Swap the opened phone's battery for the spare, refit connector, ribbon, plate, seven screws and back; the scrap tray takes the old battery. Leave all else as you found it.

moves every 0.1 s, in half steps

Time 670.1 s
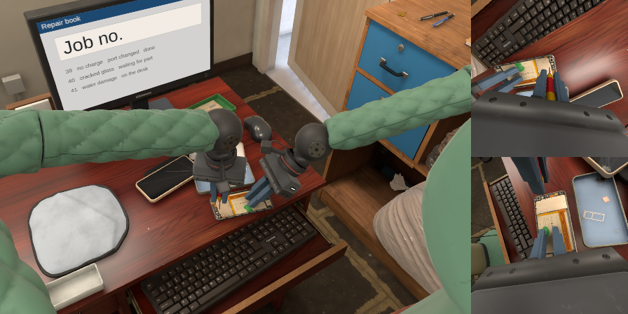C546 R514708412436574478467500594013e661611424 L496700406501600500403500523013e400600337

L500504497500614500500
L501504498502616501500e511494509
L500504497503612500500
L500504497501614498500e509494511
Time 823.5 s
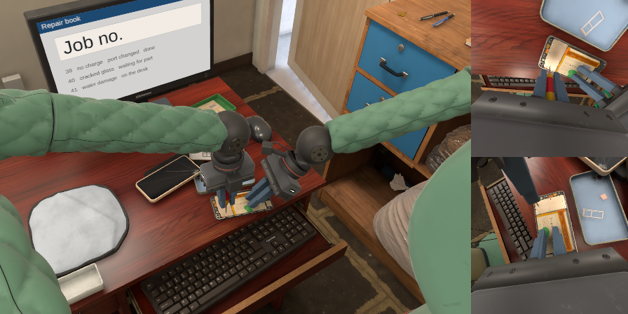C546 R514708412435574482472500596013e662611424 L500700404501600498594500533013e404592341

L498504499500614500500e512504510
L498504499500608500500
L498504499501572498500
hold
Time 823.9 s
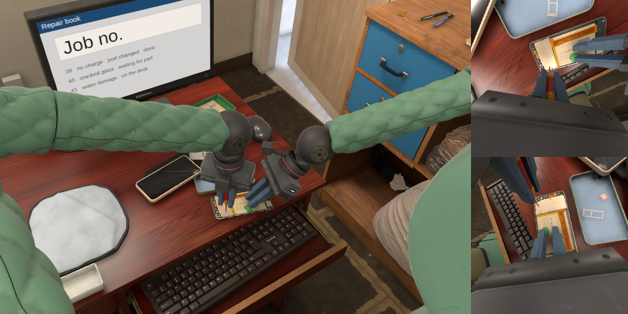C546 R514708412435574481472500596013e662611424 L500700404499600497596500472013e405591342

L500504497501506498500
hold
hold
L500500497
L500494497500492500500e508500507
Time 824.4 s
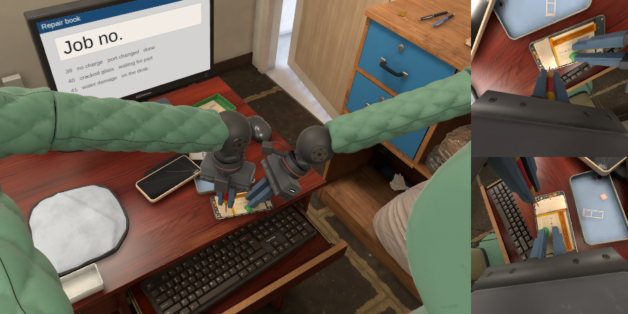C546 R514708412435574481472500596013e662611424 L500700404499600498596500471013e405591341

L500494497500454500500e506502505
L501494498500412500500
L501498498500390500500e500516500
Re486504507 L498496499502388501500
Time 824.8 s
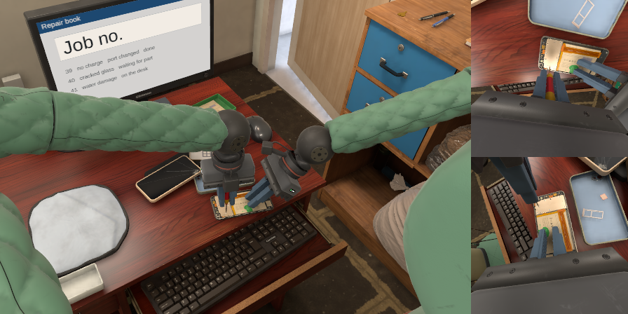C546 R514708412435574481472500596013e663611424 L500700404501600498594500533013e405591341

L500496497500388500500
L501496498500388500500
L500502497500386500500
L500496500500388500500e500518500
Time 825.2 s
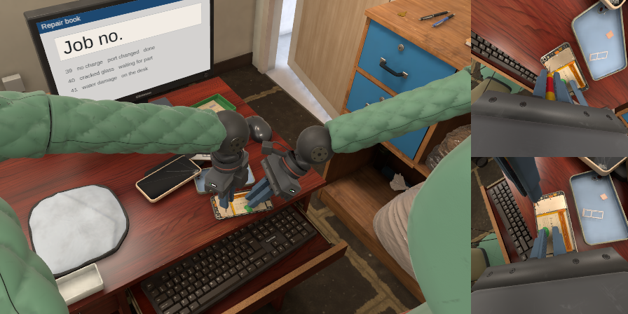C546 R514708412435574481472500596013e662611424 L500699404502600499541500591013e403592340

L500498500500388500500
L501498498500386500500e499514502
L498496499500386500500
L498498499500388500500e503516503
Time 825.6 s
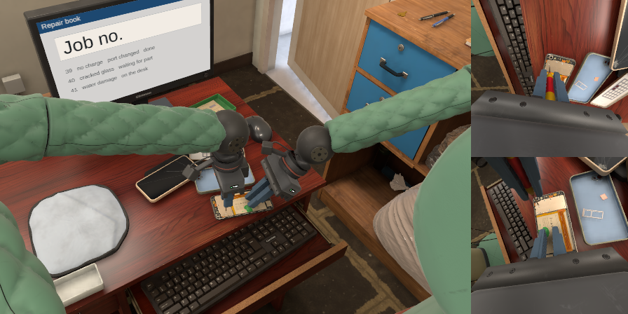C546 R514708412435574481472500596013e662610424 L500699404502600501461500592013e402594339

L500502497500386500500
L498496499500388500500e503514503
L498496499500388500500
L498498499500386500500e500518503
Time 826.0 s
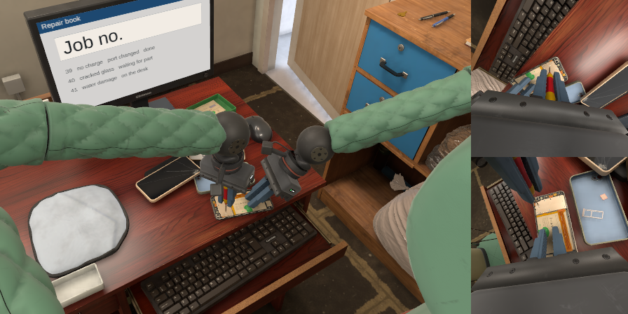C546 R514708412435574481472500596013e662611424 L500699404501600502406500534013e402596339

L500498497500386500500
L498496499500386500500e503518503
L498498496500386500500
L497498497500388500500e502518501
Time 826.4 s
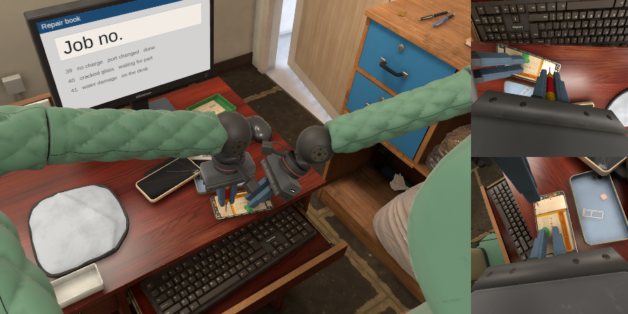C546 R514708412435574481472500596013e662611424 L500699404499600501412500453013e402599338

L498498496500388500500
L500496497500388500500e500520500
L500498497500390500500
L498500499500426500500
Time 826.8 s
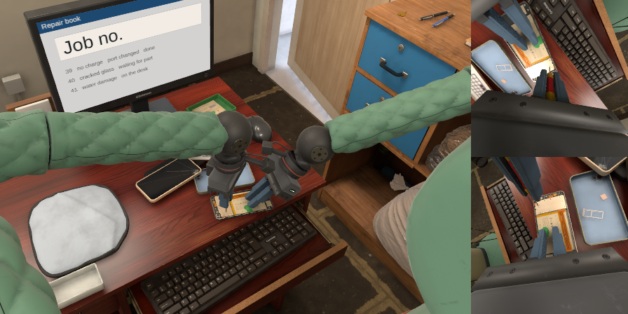C546 R514708412435574481472500596013e662611424 L500699404498600500469500405013e401602338

hold
L500500497502496501500
L500500497502500501500
L500500497
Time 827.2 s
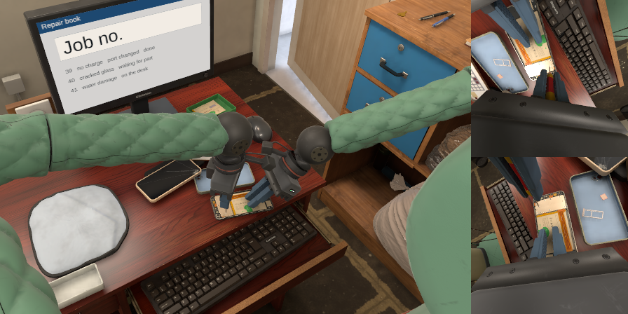C546 R514708412435574481472500596013e662611424 L500700404498600501475500403013e401603338

L500500497
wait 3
L498498499
L498496499
hold
hold
L500498497
L500500497
hold
L500500497
hold
hold
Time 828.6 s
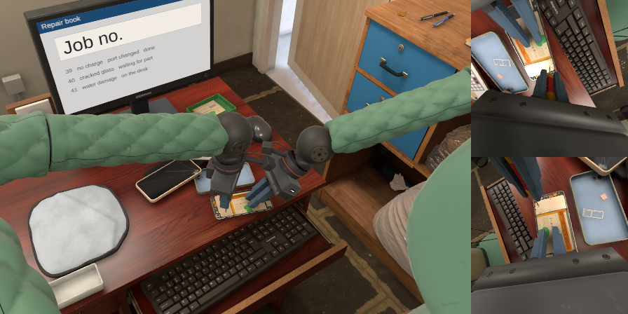C546 R514708412435574481472500596013e662611424 L500700404498600501475500403013e401604338

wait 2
L500498497
L498496499
hold
L500496497
L503498497
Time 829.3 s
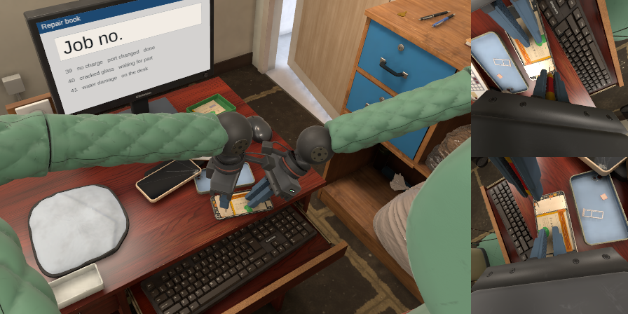C546 R514708412435574481472500596013e662611424 L500700404498600501475500403013e401604338

L501500498
hold
L500500497
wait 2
L498502499499500502500
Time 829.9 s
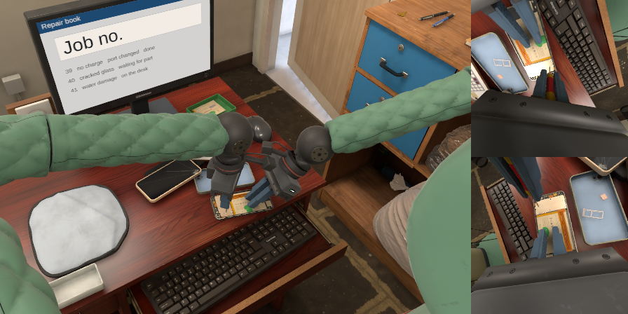C546 R514708412435574481472500596013e662611424 L500700404498600501475500403013e401604338

hold
hold
hold
L497498497501500498500e502500501
L497496497
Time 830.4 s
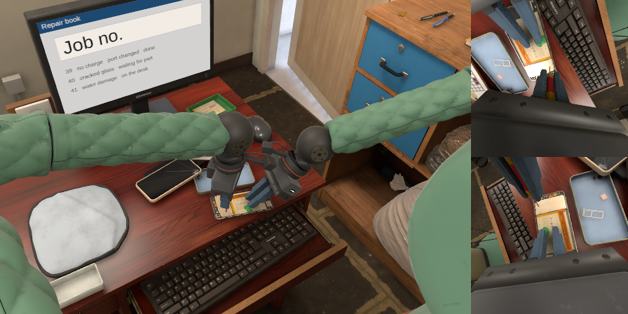C546 R514708412435574481472500596013e662611424 L500700404497600500475499403013e401603338

hold
hold
L500498497
L500500497
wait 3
L500500500
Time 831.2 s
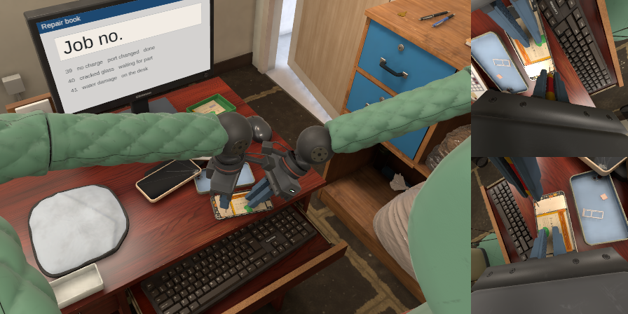C546 R514708412435574481472500596013e662611424 L500700404498600500475500403013e401603338

hold
L498500499502500501500
hold
hold
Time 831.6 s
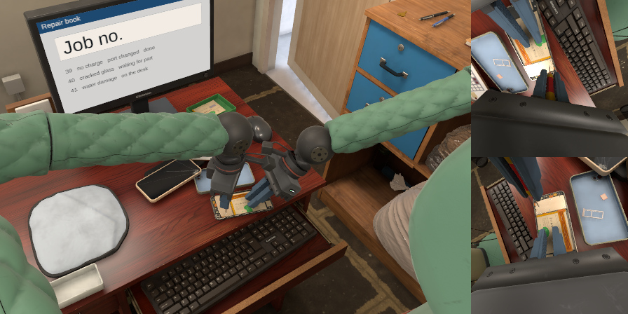C546 R514708412435574481472500596013e662611424 L500700404498600500475500403013e401603338

L498502499500544500500
L500504500500590500500e509498508
L500506500500612500500
L501506498500614500500e506488508
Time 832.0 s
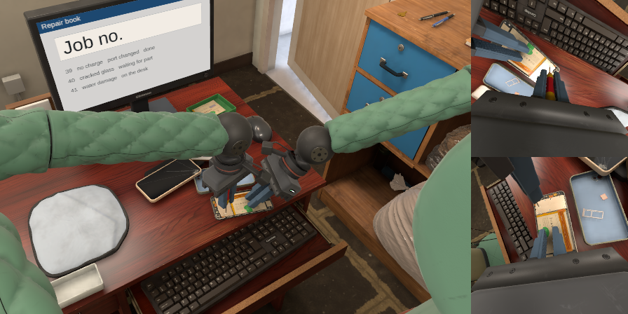C546 R514708412435574482472500596013e662610424 L500700404498600501424499436013e402601339

Re490512505 L501506498500614500500
L501504498500616500500
L500506497500616500500
L500506497501616498500e503500505
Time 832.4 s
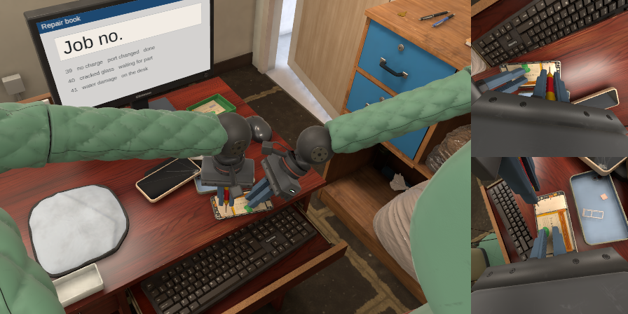C546 R514708412435574481472500596013e662611424 L500700404500600502401500513013e402598339

L500504497501614498500
L500506497500612500500e511496509
L500506497502612501500
L501504496502612501500e512498510
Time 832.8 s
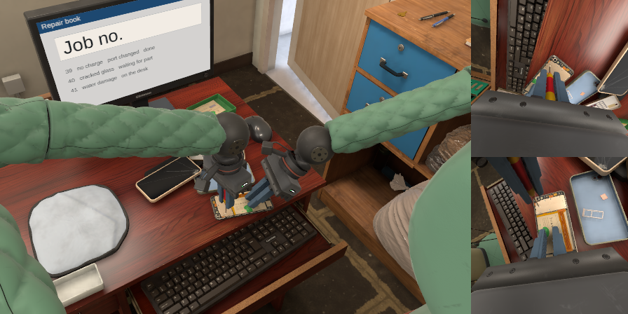C546 R514708412435574481472500596013e662611424 L500700404502600501434500575013e403595339

L500504497500614500500
L500506497500614500500e512502510
L500504497500612500500
L500504497500612500500e511502509
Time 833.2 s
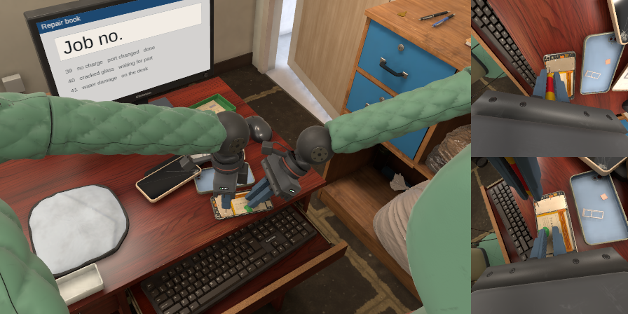C546 R514708412435574481472500596013e662611424 L500700404502600499510501600013e404593340

L498504496501614498500e511502509
L498504496501616498500
L498506496501612498500e511502509
L498504496500614500500
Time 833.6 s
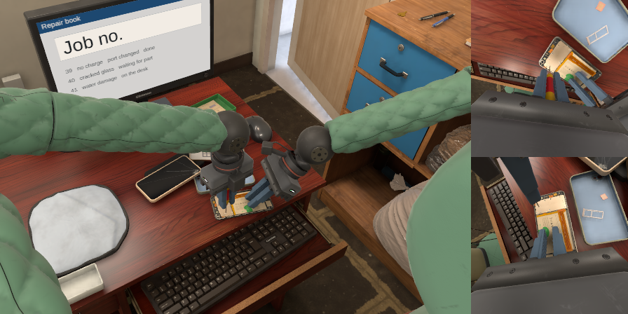C546 R514708412435574482472500596013e662611424 L500700404501600498585500552013e405591341

L498504496500614500500e512504510
L497504497500614500500
L497504497500608500500e511504509
L498504499500572500500
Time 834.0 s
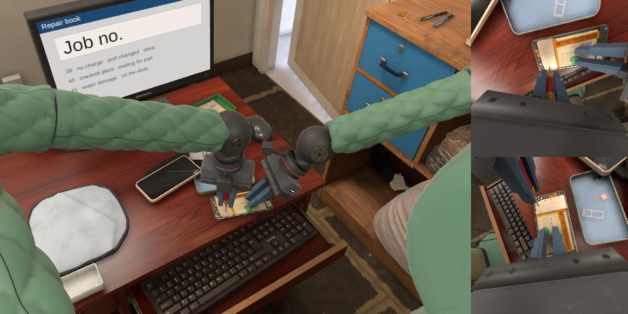C546 R514708412435574481472500596013e662611424 L500700404499600498597500477013e405590342

L500504497500530500500
hold
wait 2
L500500497
L500494497500492500500
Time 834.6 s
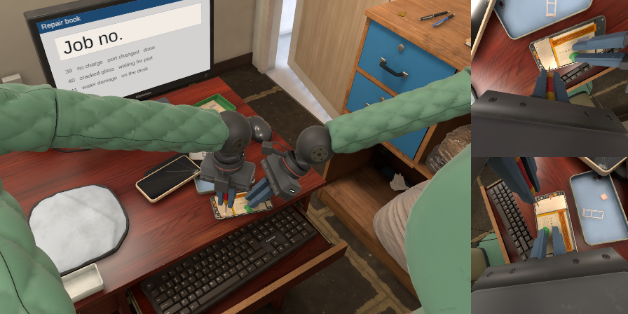C546 R514708412435574481472500596013e662611424 L500700404499600498596500471013e406589342

L500494497500454500500
L501494498500412500500e503508503
L501496498500390500500
L501496498500388500500
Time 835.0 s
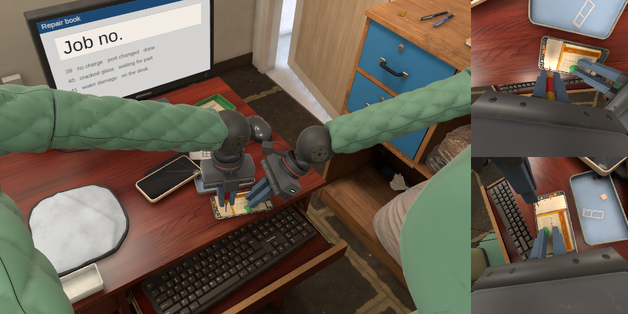C546 R514708412435574481472500596013e663612424 L500699404501600498594500533013e405590341

L500498497500388500500e496512499
L500500497500388500500
L500498500502388501500e503508503
L500500497500388500500
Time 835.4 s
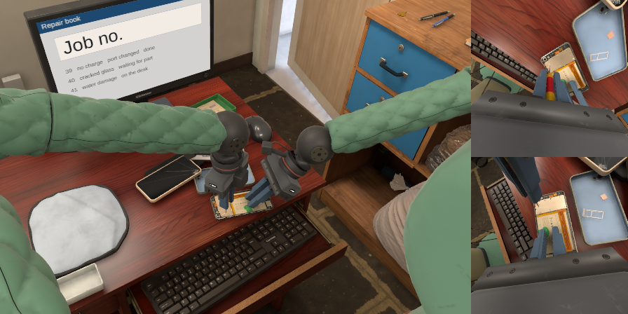C546 R514708412435574481472500596013e662611424 L500700404502600499540500592013e404591341

L500494500500388500500e502510501
L500494500500390500500
L500498500500390500500e502512504
Re486504507 L498500499500388500500
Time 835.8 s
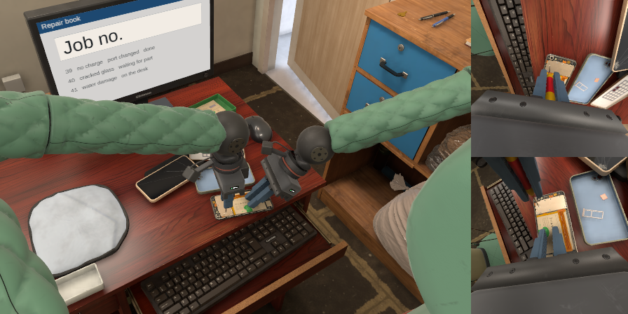C546 R514708412435574481472500596013e662611424 L500699404502600501461500592013e403592340

L498498499500388500500e503512503
L498502496500386500500
L498494499500386500500e505512504
L498498499500386500500
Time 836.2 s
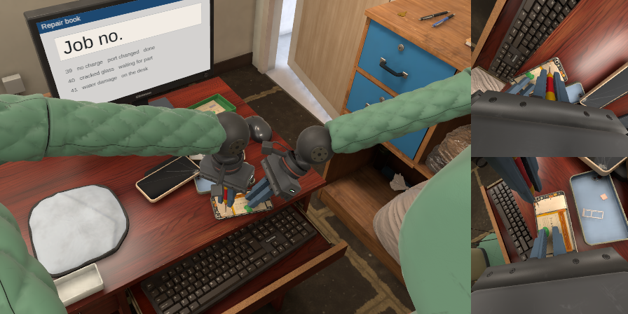C546 R514708412435574481472500596013e663612423 L500699404501600502406500533013e403594339

L500498497500390500500e502516504
L498498496500388500500e503514503
L497498497500386500500
L498502496500388500500e500522503
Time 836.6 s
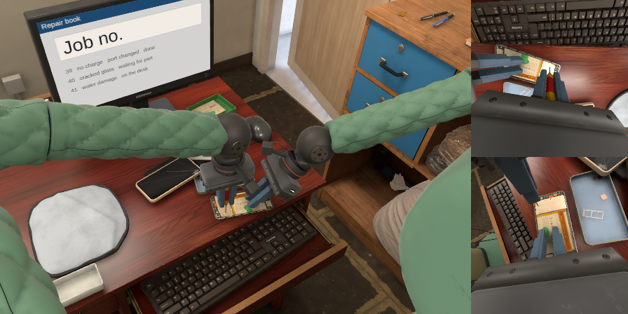C546 R514708412435574481472500596013e663612423 L499700404499600501411500454013e402596339

L498494499500386500500
L500496497500386500500e500518503
L500502494500392500500
L498496499500428500500e505514504
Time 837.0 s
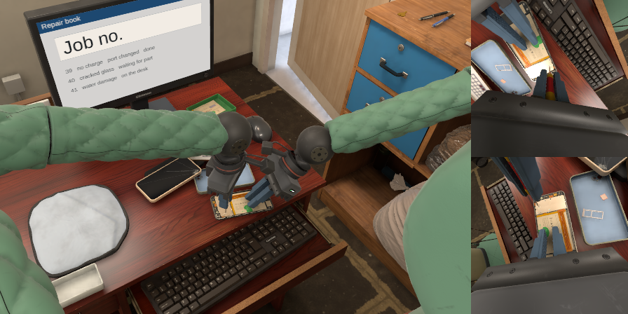C546 R514708412435574481472500596013e662611424 L499699404498600500469500405013e402599339

L498498499500472500500
L501500498
L500502497502500501500
L500500497
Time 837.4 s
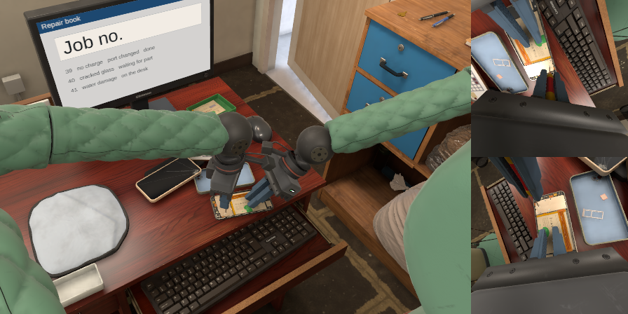C546 R514708412435574481472500596013e662611424 L500700404498600500475500403013e402599339

L500500497
hold
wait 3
L498502499500546500500
L498504499500592500500e506500508
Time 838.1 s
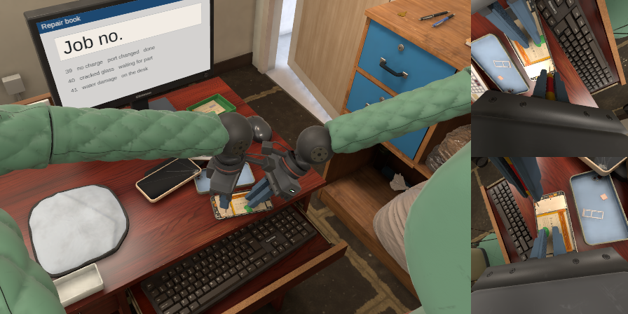C546 R514708412435574481472500596013e662611424 L500700404498600501463500407013e402599339

L498506499500610500500
L500506500500612500500e509494508
L500506497500612500500
L501506498500614500500e509496508
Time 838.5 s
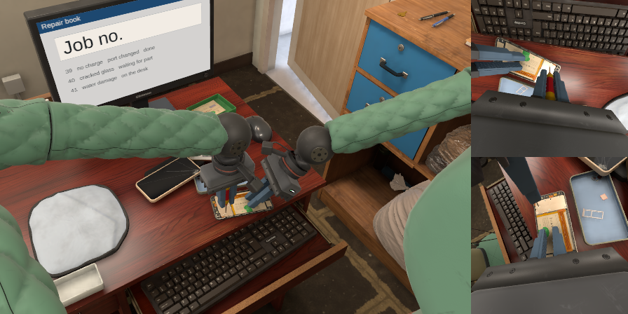C546 R514708412435574482472500596013e662612424 L500700404499600501412500453013e403596339

L500506497500614500500
L500506497500614500500e509500508
L500506497500614500500
L500506497500612500500e509500508
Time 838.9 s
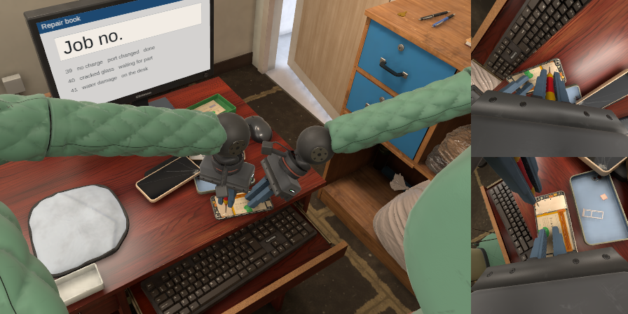C546 R514708412435574481472500596013e662611424 L500700404501600502406500533013e403593340

L500506497500614500500
L501504496502612501500e505502507
L501504496501614498500
L498506496500614500500e509502508
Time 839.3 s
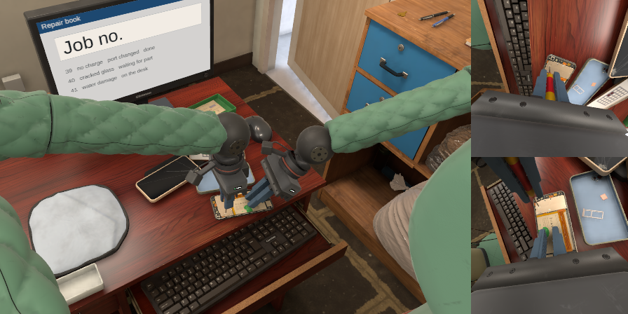C546 R514708412435574481472500596013e662610424 L500700404501600501460500592013e404592340

L498506496500612500500
L498504496500612500500e509504508
L498506496500612500500
L498506496500614500500e511504509
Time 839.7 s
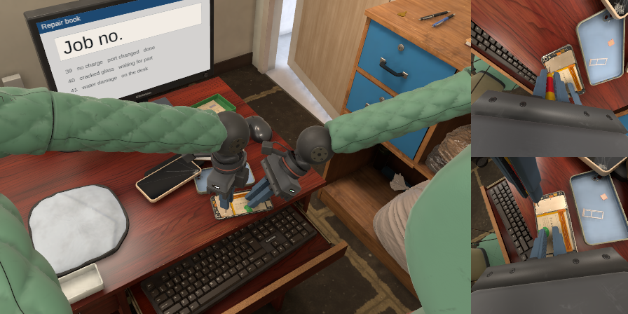C546 R514708412435574481472500596013e662611424 L500700404502600499540500592013e405591341

L498504496500614500500
L498504496498612499500e509504508
L497504497498614499500
L497504497500612500500e506508508
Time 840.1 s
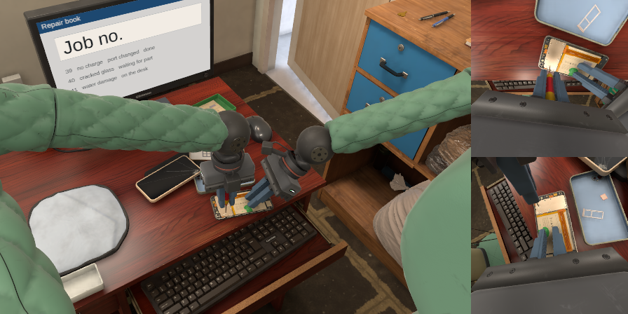C546 R514708412435574481472500596013e663612424 L500700404501600497594500533013e406589342

L497504497500608500500
L497506497500574500500e511504509
L500504497500532500500
hold
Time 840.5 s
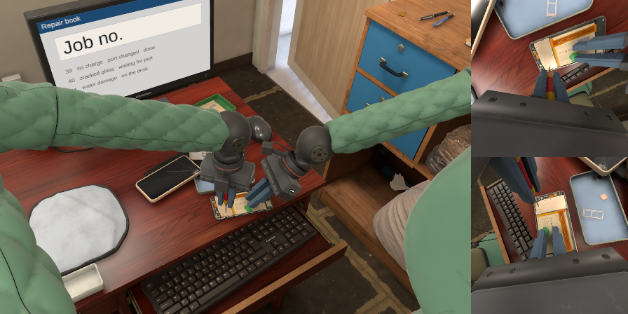C546 R514708412435574482472500596013e663612424 L500700404499600498596500472013e406589342

hold
L498500496
L498494496500490500500
L500494497500452500500
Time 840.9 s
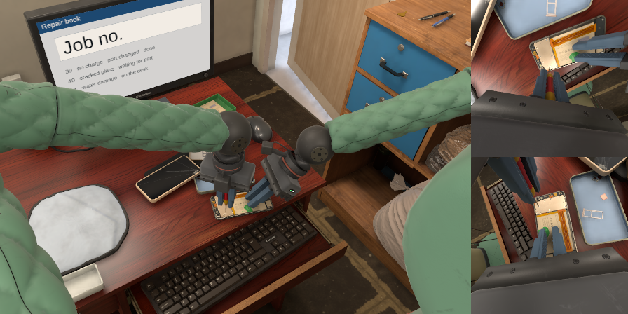C546 R514708412435574481472500596013e663612424 L500700404499600498596500473013e406588342

L500494497500412500500e497510500
Re486504507 L501496498500392500500
L501496498500388500500e502508501
L500500497500390500500
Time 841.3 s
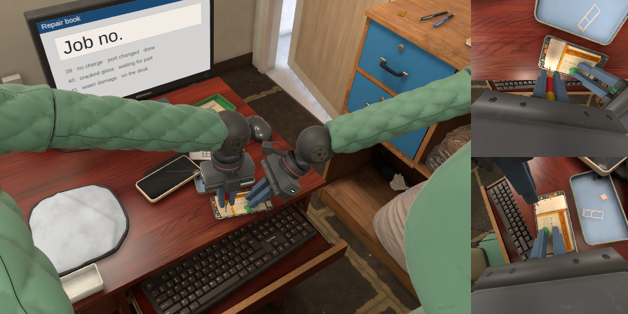C546 R514708412435574481472500596013e663612424 L500700403501600497591500542013e405589341

L500494500502388501500e502506501
L501498498500386500500
L501498498500386500500e497512500
L498498499500388500500
